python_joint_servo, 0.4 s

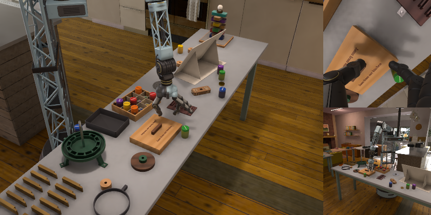R joints 37 75 -10 91 36 13 -66, 535 -479 107, 3 -8 -100, 99 -14 4, 57, tips 0 -41 176, 30 124 157, 0 39 178, -30 124 157. Torso joints 861. Base. Camera 184 -1881 1194, 18 79 -59, 98 -21 1
arm.servo_j([0.639, 1.303, -0.176, 1.590, 0.636, 0.219, -1.156])
arm.gripper.move(0.057)
arm.move_thumb(0.000, -0.041, 0.176)
arm.move_index(0.030, 0.124, 0.157)
arm.move_middle(0.000, 0.039, 0.178)
arm.move_ring(-0.030, 0.124, 0.157)
torso.move(0.861)
base.move(0.000, 0.000, 0.000)

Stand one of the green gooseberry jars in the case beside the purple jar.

arm.servo_j([0.660, 1.430, -0.262, 1.223, 0.596, 0.520, -1.136])
arm.move_ring(-0.030, 0.125, 0.157)
